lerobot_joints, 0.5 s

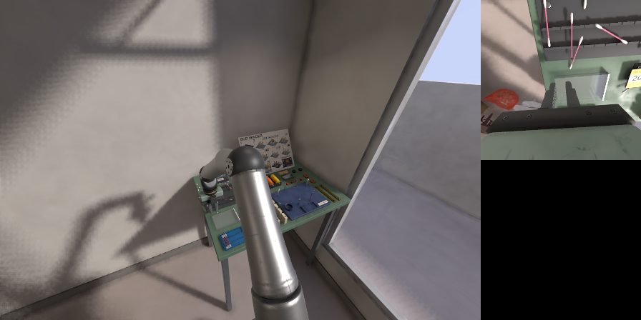R joints 10 43 16 90 -13 55 9, 589 5 55, -12 0 -99, 2 -100 0, 18. Torso joints 535. Base. Camera 14 113 718, 77 -35 -53, -41 -91 0
{"j1.pos": 10.2, "j2.pos": 43.1, "j3.pos": 15.5, "j4.pos": 90.3, "j5.pos": -12.9, "j6.pos": 55.1, "j7.pos": 9.1, "grip.pos": 17, "t1.pos": 534.6, "forward.pos": 0.0, "left.pos": 0.0, "turn_left.pos": 0.0}

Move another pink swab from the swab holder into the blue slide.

{"j1.pos": 4.8, "j2.pos": 61.0, "j3.pos": 14.4, "j4.pos": 54.2, "j5.pos": -12.4, "j6.pos": 76.3, "j7.pos": 6.9, "grip.pos": 17, "t1.pos": 534.7, "forward.pos": -0.3, "left.pos": 0.0, "turn_left.pos": 0.0}
